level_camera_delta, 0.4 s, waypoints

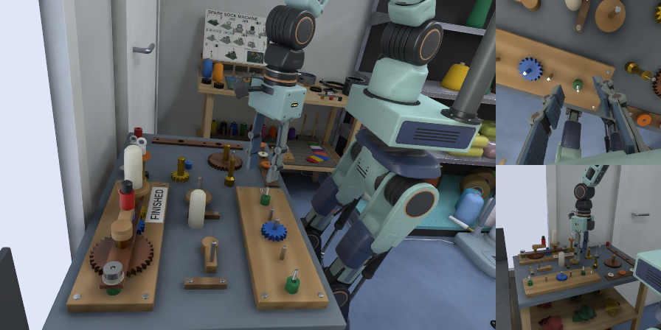R 81 326 639, -1 100 0, -66 0 75, 51. Base. Camera 447, 7 46 89, 99 -15 0

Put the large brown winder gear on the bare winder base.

R470490590500523500487 B500500500
